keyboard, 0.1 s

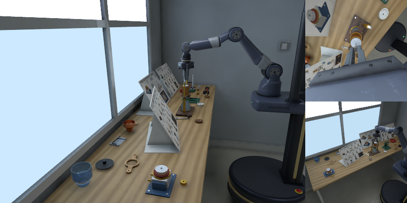R 233 369 1654, 0 100 1, 88 0 47, 12. Base. Camera 1420, -1 31 95, 100 4 0

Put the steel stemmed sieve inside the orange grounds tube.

> f2 x12
